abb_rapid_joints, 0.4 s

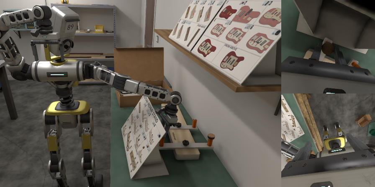R joints 157 6 -104 76 -25 103 -111, 278 22 512, 0 0 -100, 0 -100 0, 110. L joints 96 27 107 48 -100 -93 -152, 421 585 139, 5 -25 -97, -98 -18 0, 37. Torso joints 475. Base. Camera 1285 326 783, -90 14 -42, 13 99 4
T_ROB_R: MoveAbsJ [156.6,6.2,-103.7,76.3,-24.8,102.5,-110.6], vmax, fine, tool0;
T_ROB_R: g_MoveTo 110.0;
T_ROB_L: MoveAbsJ [95.6,26.8,106.6,47.7,-99.7,-92.7,-152.4], vmax, fine, tool0;
T_ROB_L: g_MoveTo 36.8;
Set_torso [475.0];
Set_base [0.0,0.0,0.0];

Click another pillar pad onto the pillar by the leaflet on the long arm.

T_ROB_L: MoveAbsJ [94.3,26.6,107.2,47.9,-99.0,-91.8,-152.6], vmax, fine, tool0;
T_ROB_L: g_MoveTo 26.9;
